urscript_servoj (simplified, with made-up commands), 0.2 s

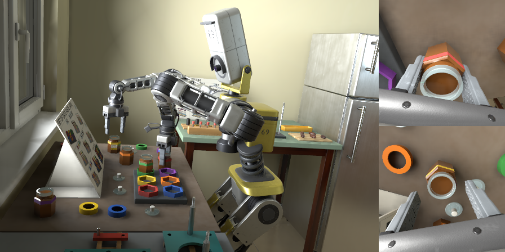R joints 112 55 -120 86 -77 79 -98, 488 -352 105, 0 0 -100, -83 -56 0, 70. L joints 110 -19 -113 95 -71 60 -102, 265 -141 42, 0 0 -100, -44 -90 0, 52. Torso joints 300. Base. Camera 438 1290 544, -18 -96 -23, -98 16 10
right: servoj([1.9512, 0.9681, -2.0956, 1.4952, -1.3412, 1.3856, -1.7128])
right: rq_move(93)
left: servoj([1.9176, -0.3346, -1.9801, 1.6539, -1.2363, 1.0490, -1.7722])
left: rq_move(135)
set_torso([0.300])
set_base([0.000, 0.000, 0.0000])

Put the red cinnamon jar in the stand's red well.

left: servoj([1.9829, -0.2670, -1.9094, 1.7183, -1.2010, 1.0973, -1.7781])
left: rq_move(162)
set_base([0.000, 0.000, 0.0001])
